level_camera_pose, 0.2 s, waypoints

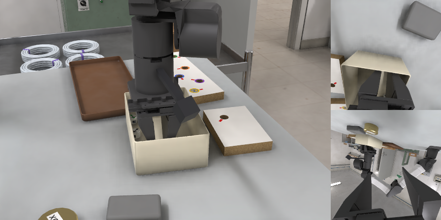R -237 238 257, 34 26 90, -90 37 23, 75. L -10 338 468, 1 100 -5, -98 0 -18, 14. Camera 363, -1 49 87, 100 1 0
R441560314534526590410537523075 L497585367501600495402500482014

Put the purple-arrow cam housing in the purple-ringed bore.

L497584367501600495401500483004
